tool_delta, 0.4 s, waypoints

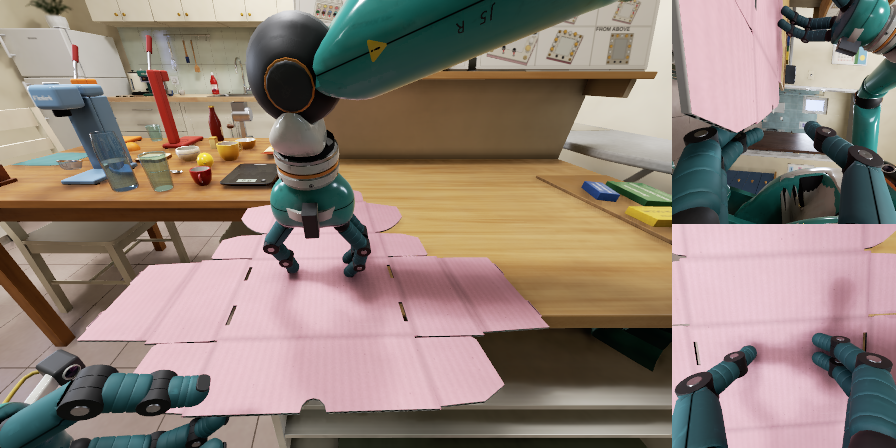R -22 223 278, 3 97 25, 100 -4 2, 61, tips 0 -39 145, 12 39 146, -12 39 146. L -102 212 89, 96 4 27, 4 -100 2, 46, tips 0 31 146, 12 -32 147, -12 -31 147. Base. Head 0 30. Camera 1064, 0 50 87, 100 0 0

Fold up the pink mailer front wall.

R498501509499500500503t500496501i500500500m500499501 L511531503506500500499t500500500i500503499m500499500 B500500500
